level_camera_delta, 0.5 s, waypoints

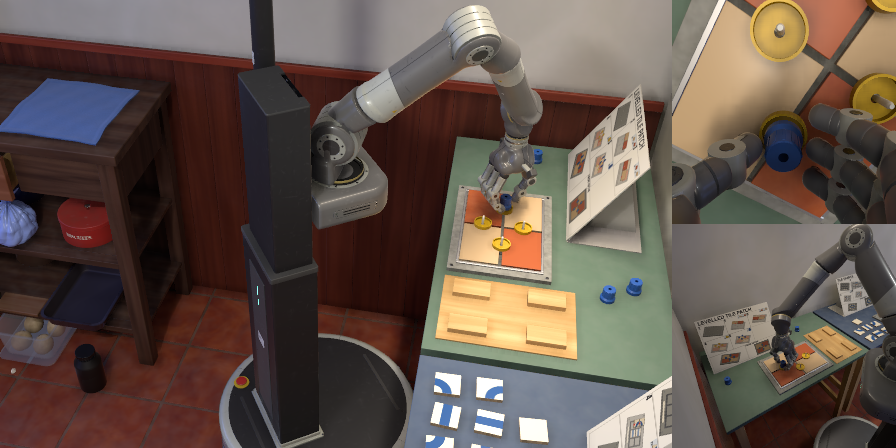R 467 1326 1763, 0 100 0, -95 0 -31, 36, tips 0 -31 176, 30 28 178, 0 29 178, -30 28 178. Base. Camera 1390, 0 63 78, 100 -1 0

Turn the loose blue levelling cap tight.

R500500501500501500488t500507500i500494500m500493500r500493500 B501500500
